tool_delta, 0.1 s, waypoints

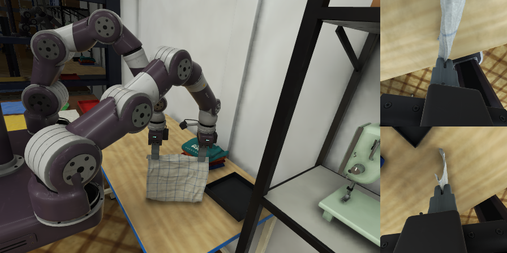R 98 475 758, -1 100 0, 7 0 -100, 2. L -85 475 744, 1 100 1, 8 1 -100, 2. Base. Camera 711, 5 41 91, 99 -11 0

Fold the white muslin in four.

R498530520501500502499 L498530520500500502498 B499500500
